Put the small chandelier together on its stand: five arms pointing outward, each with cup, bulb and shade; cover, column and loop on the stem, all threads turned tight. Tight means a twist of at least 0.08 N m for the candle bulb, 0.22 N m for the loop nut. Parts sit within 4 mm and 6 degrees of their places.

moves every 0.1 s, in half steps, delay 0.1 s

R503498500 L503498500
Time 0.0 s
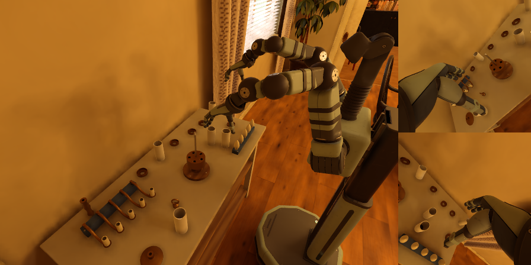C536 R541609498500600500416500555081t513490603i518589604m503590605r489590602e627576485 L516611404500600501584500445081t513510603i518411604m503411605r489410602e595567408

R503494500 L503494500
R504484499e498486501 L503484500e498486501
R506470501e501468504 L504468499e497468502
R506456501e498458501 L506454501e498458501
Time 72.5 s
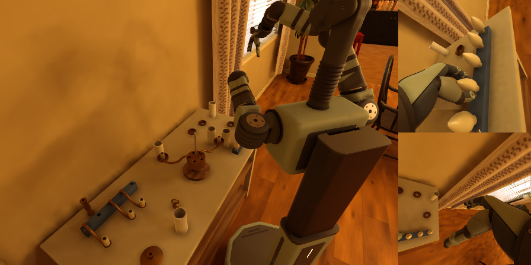C536 R565579521500600500475500597081t513489603i520589604m505590605r491534555e620547454 L559702501500600501525501403025t513480604i520441605m505443605r492466553e539593463

L500474500500498500500r500500498
L500450497500490500500r500500498
L500430497500480500500
L502408499500462500500r500500498
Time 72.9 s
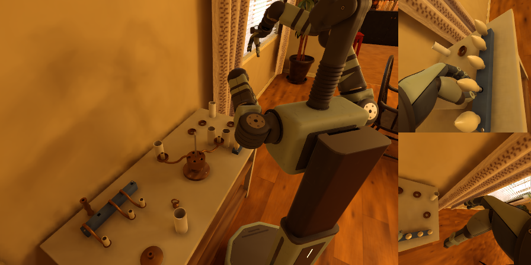C536 R565579521500600500475500597081t513489603i520589604m505590605r491534555e620547454 L558697501500600501528501404025t513480604i520442605m505443605r492466551e539588462

L502394499500442500500
L502384499498422501500
L499384496498408501500r500499498
L495394484501402502500e556462475
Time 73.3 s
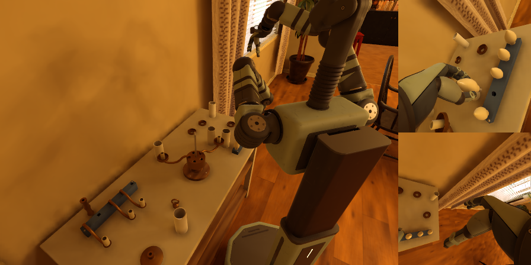C536 R565579521500600500475500597081t513489603i520589604m505590605r491534555e620547454 L558675501500600501563500422025t513480604i520442605m505443605r492466549e544575458

L490410467501400502500e558468474
L485436444500398500500e540480483
L475458424499398498500r499499499e514486489
L459480416500398500500e496484491
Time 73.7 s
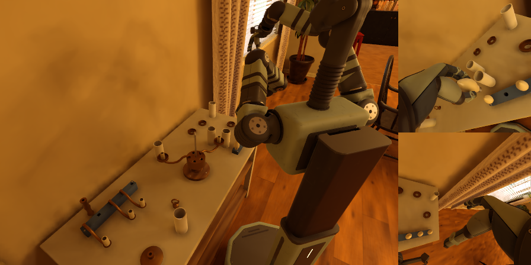C536 R566579521500600500475500597081t513489603i520589604m505590605r491534555e620547454 L557656495500600501599501484025t513480604i520442605m505443605r492465547e554568453

L443494417500398500500e480480490
L426500438500398500500e467480492
L413502460497400500500e442496503
L405508483499400498500e431514514
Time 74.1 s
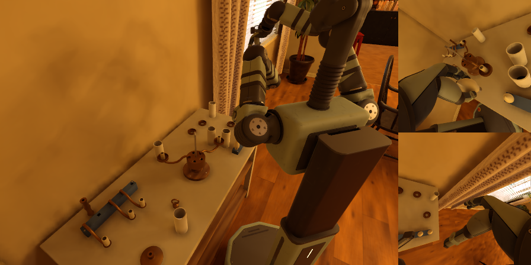C536 R565579521500600500475500597081t513489603i520589604m505590605r491534555e620547454 L546654479500600501584500555025t513480604i520442605m505443605r491464547e550563450

L406518498500402500500e424534522
L422526503498414501500
L444532502500430500500
L472528499501452502500e458530511
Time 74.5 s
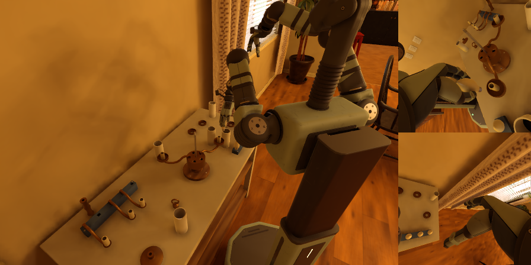C536 R565580521500600500475500597081t513489603i520589604m505590605r491534555e620547454 L527657478500600500528500596025t513480604i520442605m505443605r491464547e534569454

L490520497501470502500
L502512496501486502500
L503506498500494500500
L502502499500498500500
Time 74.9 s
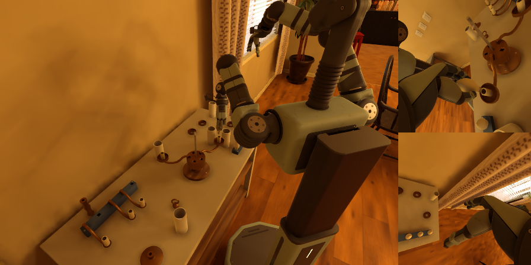C536 R565579521500600500475500597081t513489603i520589604m505590605r491534555e620546454 L523662478500600500503500600025t513480604i520442605m505443605r491464547e526573455

hold
hold
L502500496
hold
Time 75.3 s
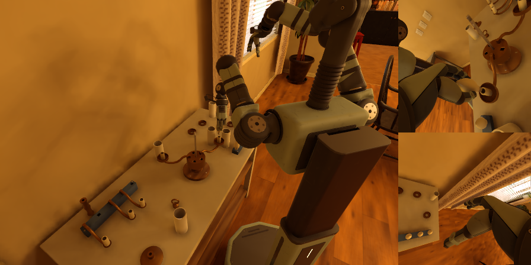C536 R565579521500600500475500597081t513489603i520589604m505590605r491534555e620546454 L522663479500600500502500600025t513480604i520442605m505443605r491464547e526574455

hold
hold
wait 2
L503502498
L505504496500498503500
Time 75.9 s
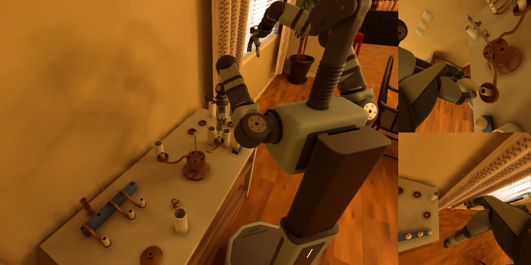C536 R565579521500600500475500597081t513489603i520589604m505590605r491534555e620546454 L523663479500600500502500600025t513480604i520442605m505443605r491464547e526574455

L506506495498498504500
L508508497498500504500
L506510498
L503510498
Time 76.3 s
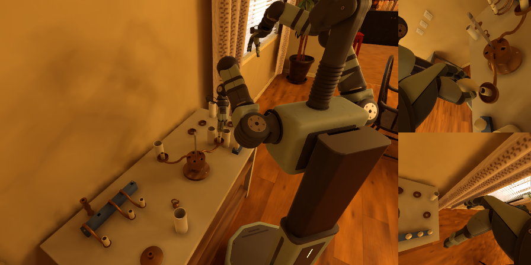C536 R565579521500600500475500597081t513489603i520589604m505590605r491534555e620546454 L524665478498600499501501600025t513480604i520442605m505443605r491464547e527575456

L502510496
L502510496
L500510497
L500510497
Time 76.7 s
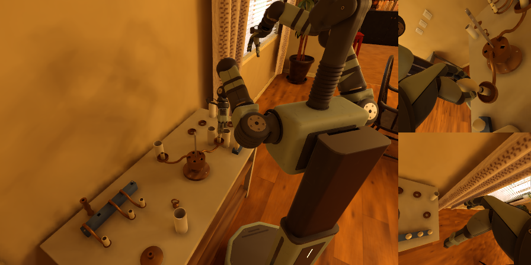C536 R565579521500600500475500597081t513489603i520589604m505590605r491534555e620546454 L524667478498600499501501600025t513480604i520442605m505443605r491464547e526577457

L502510496
L503510498
L503510498
L500508497
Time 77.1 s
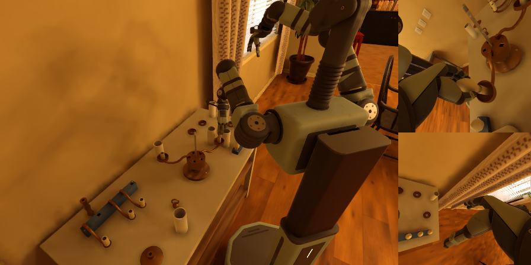C536 R565579521500600500475500597081t513489603i520589604m505590605r491534555e620546454 L524670478498600499501501600025t513479604i520442605m505443605r491464547e526579457

L502498496
hold
hold
L502500499
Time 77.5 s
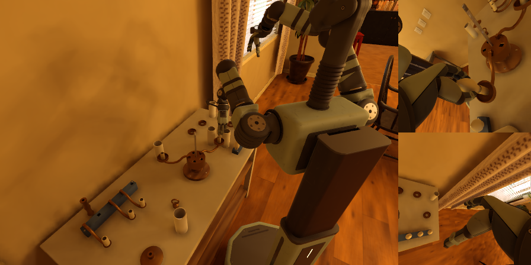C536 R565579521500600500475500597081t513489603i520589604m505590605r491534555e620546454 L524670478498600499501501600024t513479604i520442605m505443605r491464547e526579458

hold
hold
L500500497500508500500
L500500497500546500500t502482495i498511497m500508498
L502500496500588500500t502481494
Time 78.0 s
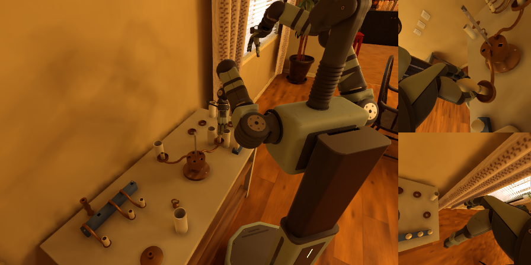C536 R565579521500600500475500597081t513489603i520589604m505590605r491534555e620546454 L524670478498600499507501600024t512479604i520442605m505443605r491464547e526579458

L502500496500610500500
L502500496500614500500m500508497
L499500496499614498500
L499500498499614498500
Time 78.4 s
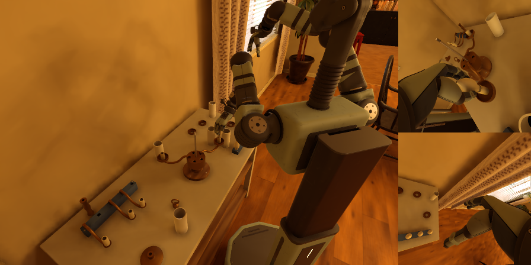C536 R565579521500600500475500597081t513489603i520589604m505590605r491534555e620546454 L524670478497600501576501565024t513479604i520442605m505444605r491464547e539571456

L499500498499614498500
L499500498499612498500e494468479
L499500498500612497500e471474482
L500500500500614497500
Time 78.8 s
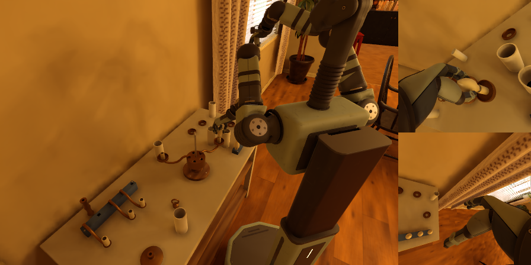C536 R565579521500600500475500597081t513489603i520589604m505590605r491534555e620547454 L523670478499600501599501487024t513479604i520442605m505444605r491464547e544562450

L500500500502608499500
L500500500500600500500
L500500500499588498500
L500500500499578498500e397492462
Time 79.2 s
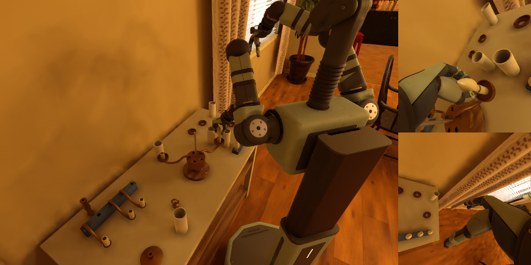C536 R565579521500600500475500597081t513489603i520589604m505590605r491534555e620546454 L523670478501600501563500422024t513479604i520442605m505444605r491464547e533557446

L500500500500572500500e413494460
L500500500500574500500e424498462
L502500499497576500500t500481495e424508462
L501500502497576500500
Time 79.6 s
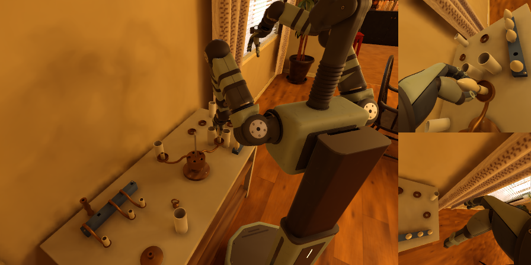C536 R565579521500600500475500597081t513489603i520589604m505590605r491534555e620546454 L523670478502600500514500401024t513479604i520442605m505444605r491464547e514555437

L501500502499584498500
L500500500499600498500
L502500499500610500500
L503502500500614500500
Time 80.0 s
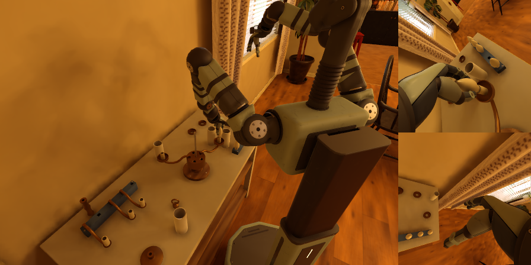C536 R565579521500600500475500597081t513489603i520589604m505590605r491534555e620547454 L523670479502600499450500413024t512479604i520442605m505444605r491464547e499559429

L504502499499614498500
L504500499499616498500
L504500499499616498500
L504502499498614501500
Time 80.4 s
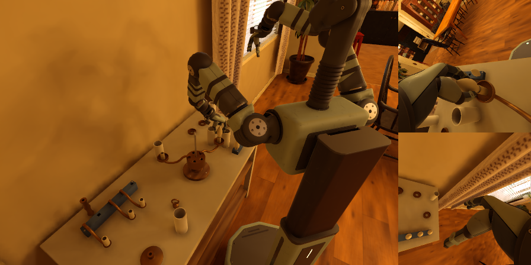C536 R565579521500600500475500597081t513489603i520589604m505590605r491534555e620546454 L523670479501600498402500479024t512479604i520442605m505444605r491464547e499565436

L505502496498614501500
L506500495499614498500
L505502496499610498500
L505502496500598500500
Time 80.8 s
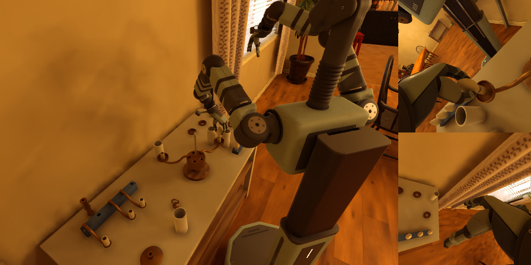C536 R565579521500600500475500597081t513489603i520589604m505590605r491534555e620546454 L523670479499600498419500559024t512479604i520442605m505444605r491464547e512571449

L505500496498572501500
L505500496498536501500
L503500498500510500500
hold
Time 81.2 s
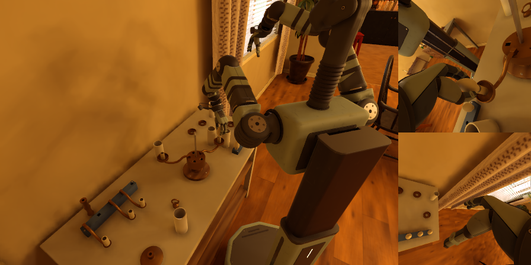C536 R565579521500600500475500597081t513489603i520589604m505590605r491534555e620546454 L523670478498600498451501587024t512479604i520442605m505444605r491464547e526574456

L502500499500500500500
L503500498
Lt500489498i500506499m500504499
Lt500499500i500501500m500501500
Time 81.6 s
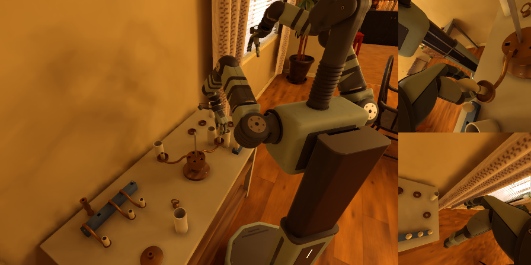C536 R565579521500600500475500597081t513489603i520589604m505590605r491534555e620546454 L523670478498600498451501587024t512480604i520442605m505444605r491464547e526574456

L502498499t500501500i500499500m500499500
L502496499
L500496497500480500500i499499500m500499500
L500496497501436502500t500501500i500499500m500499500
L500498497501402502500t500504500i500496500m500496500
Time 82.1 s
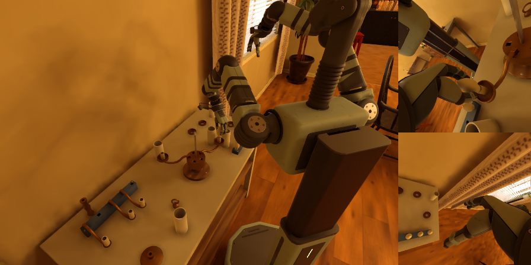C536 R565579521500600500475500597081t513489603i520589604m505590605r491534555e620546454 L523670478498600498447501585028t512482605i520440605m505442605r491464547e525574455

L499498496502390499500t501506500i500494500m500493500r500501504
L499498496502388499500
L500496497501388502500t500502500i500498500r501501504
L502496499501388502500r501501505
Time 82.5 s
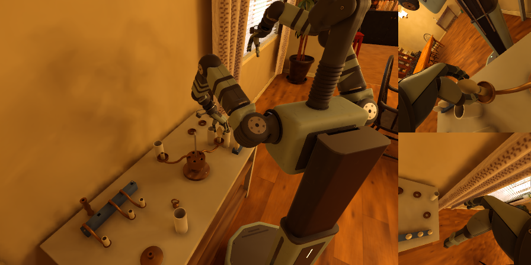C536 R565579521500600500475500597081t513489603i520589604m505590605r491534555e620546454 L523670478500600498403501524039t513487605i520435605m505436605r491465549e507569445

L504498499501390502500t500499500
L502498499501390502500r500500503
L502498499502390503500r500500502
L502498499502388503500
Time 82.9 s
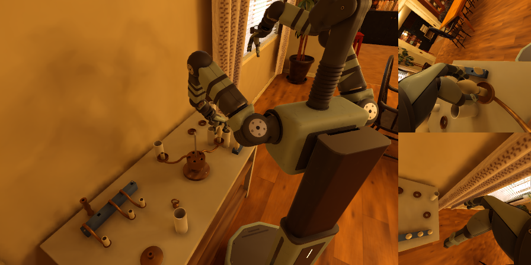C536 R565579521500600500475500597081t513489603i520589604m505590605r491534555e620546454 L523670478501600498416500445040t513487605i520435605m505435605r492466554e498563432

L502498499501388504500
L500498500501396504500
L501496502502412503500e572478536
L504498502501424502500
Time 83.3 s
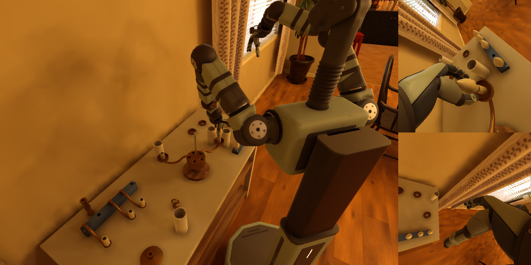C536 R565579521501600500475500597081t513489603i520589604m505590605r491534555e620546454 L523670478500600499482499402039t513487605i520435605m505435605r492466555e505557432

L503498500500428500500
L504498499503428500500
L504498499503426500500e612506536
L503498498501422502500e566518528
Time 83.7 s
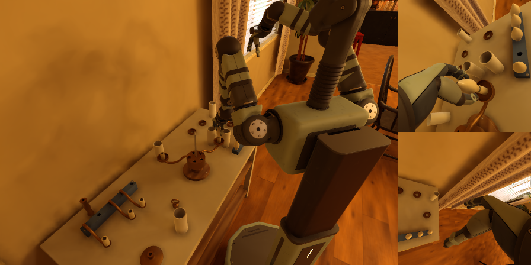C536 R565580521501600500475500597081t513489603i520589604m505590605r491534555e620546454 L523670478501600499535499406039t513487605i520435605m505435605r492466556e528553441

L500498500501406502500e548524527
L497498500501392502500
L497498500501388502500
L502498499501388502500
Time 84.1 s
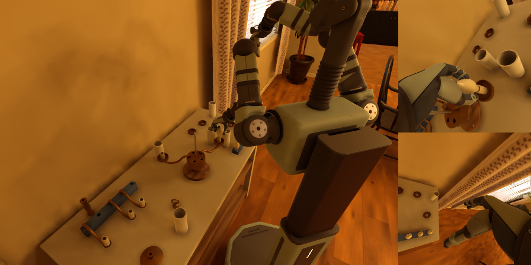C536 R565579521500600500475500597081t513489603i520589604m505590605r491534555e620547454 L523670478500600499585499447039t513487605i520435605m505435605r492466556e541558446

L502498496501386502500
L499500496501386502500
L499500496500388500500
L499500496500388500500
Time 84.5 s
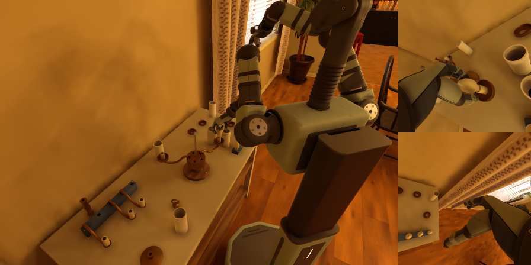C536 R565579521500600500475500597081t513489603i520589604m505590605r491534555e620547454 L524670478500600501596500527039t513487605i520435605m505435605r492466556e544564452

L500502497500388500500
L500502497500392500500
L500502497500400500500
L499500496500416500500
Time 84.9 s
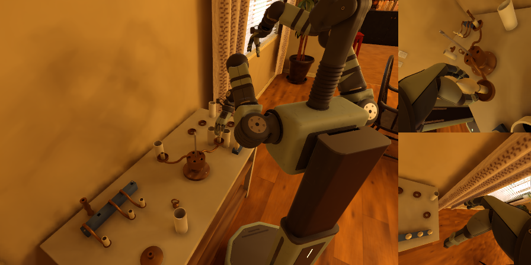C536 R565579521500600500475500597081t513489603i520589604m505590605r491534555e620547454 L524670479500600501546500589039t513487605i520435605m505435605r492466556e534574457

L501500494500444500500
L502500496500470500500
hold
hold
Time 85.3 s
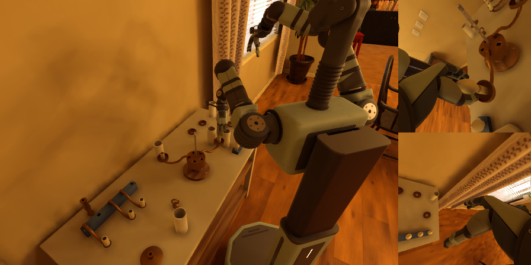C536 R565579521500600500475500597081t513489603i520589604m505590605r491534555e620547454 L523670478500600500502500600039t513487605i520435605m505435605r492466556e524579457

L503498498500500500500
hold
hold
L500498497t500499500i500501500m500501500
Lt500495500i500504500m500504500
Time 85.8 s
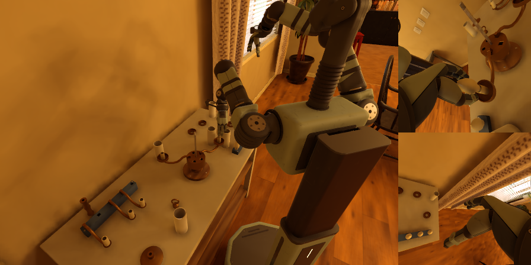C536 R565579521500600500475500597081t513489603i520589604m505590605r491534555e620547454 L523670478500600500501500600039t513486605i520435605m505435605r492466556e524579457

L502498496501502502500i500508500m500508500
Lt500495500i500505500m500505500
L503498498500500500500t500495500i500505500m500505500
L502498499500508500500t500497499i500502499m500501499
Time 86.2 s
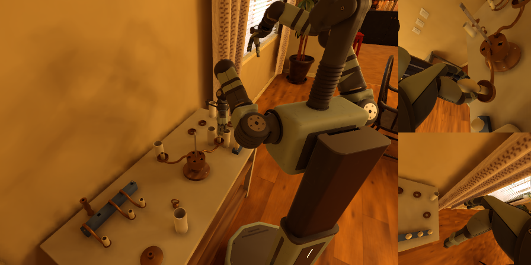C536 R565579521500600500475500597081t513489603i520589604m505590605r491534555e620547454 L524670478500600500502500600029t513482605i520441605m505441605r492466556e524578457

L500498497500546500500t500490498i499505499m500504499r500500498
L502498496500588500500t501483495i499509498m500507497
L504498495499608498500t501480494i499510497m500508497r500500497
L502498496497612500500t502480494i499511497m500509497e571458485
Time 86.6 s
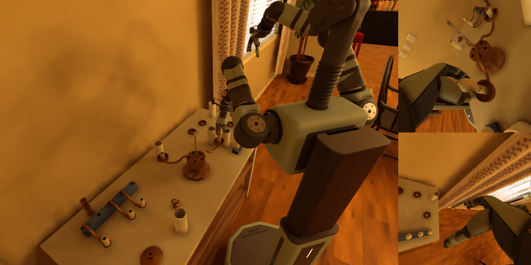C536 R565579521500600500475500597081t513489603i520589604m505590605r491534555e620547454 L524670478500600500553500585024t513479604i520442605m505443605r492466553e535573456

L502498499500612500500r500500498
L502498499500612500500r500500498
L502498499499614498500t501482495r500500498e515464476
L502498499499614498500
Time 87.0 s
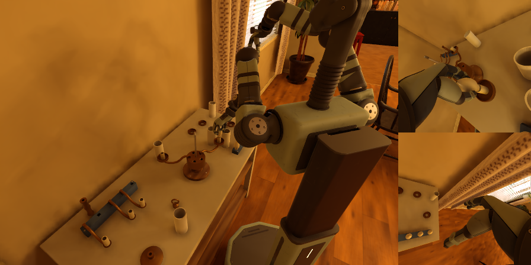C536 R565579521500600500475500597081t513489603i520589604m505590605r491534555e620546454 L523670478500600499596501528024t513479604i520442605m505443605r492466551e544566453

L501498502499614498500r500500498
L501498502499612498500e473472480
L504498502500610497500
L504498502500608497500r500499498e428478477
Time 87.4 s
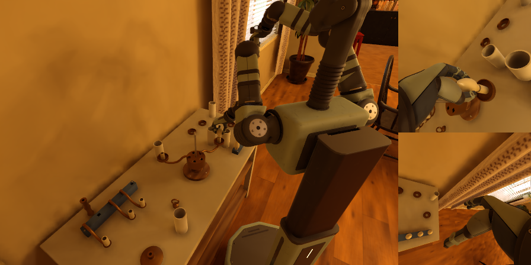C536 R565579521500600500475500597081t513489603i520589604m505590605r491534555e620546454 L523671478500600498580499440024t512479604i520442605m505443605r492466549e539558447

L503498500502598499500e431478471
L503498500500584500500e436482471
L503498500500576500500e430490470
L503498500499576498500r499499499e408500467
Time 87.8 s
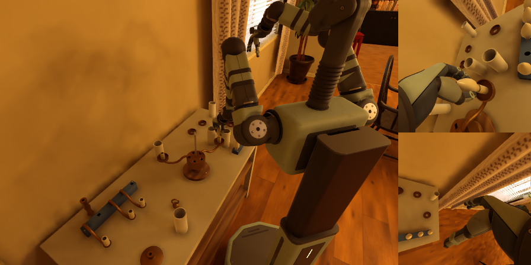C536 R565579521500600500475500597081t513489603i520589604m505590605r491534555e620547454 L523671478499600498528499404024t512479604i520442605m505444605r492465547e525554441

L503496500499576498500
L503498500499576498500
L504498499499588498500
L504498499499604498500
